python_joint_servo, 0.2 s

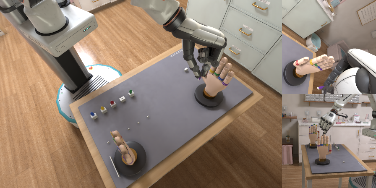R joints -6 33 91 -128 -17 95, 811 112 951, 34 -22 -92, 69 72 8, 0, tips 22 57 176, 23 75 178, 9 64 89, -14 61 80, -31 59 72. Torso joints 518. Base. Camera 885 -257 1373, -38 37 -85, 79 61 -8
arm.servo_j([-0.099, 0.572, 1.588, -2.239, -0.297, 1.659])
arm.gripper.move(0.000)
arm.move_thumb(0.022, 0.057, 0.176)
arm.move_index(0.023, 0.075, 0.178)
arm.move_middle(0.009, 0.064, 0.089)
arm.move_ring(-0.014, 0.061, 0.080)
arm.move_little(-0.031, 0.059, 0.072)
torso.move(0.518)
base.move(0.000, 0.000, 0.000)

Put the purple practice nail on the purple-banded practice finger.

arm.servo_j([-0.086, 0.661, 1.391, -2.179, -0.509, 1.618])
arm.move_thumb(0.023, 0.075, 0.170)
arm.move_index(0.026, 0.058, 0.171)
arm.move_ring(-0.014, 0.061, 0.079)
